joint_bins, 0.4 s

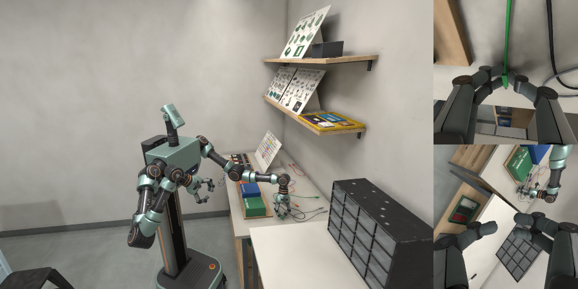R joints 36 48 140 92 -100 -13, 404 -175 1175, 36 58 -73, 8 76 65, 21, tips 0 -20 130, 12 19 131, -12 18 130. L joints 49 5 46 18 -94 -152, 660 229 838, 4 -24 -97, 86 50 -9, 2, tips 0 9 145, 12 -10 146, -12 -10 147. Torso joints 701. Base. Camera 956 -963 1800, -49 79 -35, 86 50 -8

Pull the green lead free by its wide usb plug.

128 128 128 128 128 128 43 128 128 128 128 128 128 128 128 128 128 128 128 128 128 128 0 128 128 128 128 128 128 128 128 128 128 128 128 128
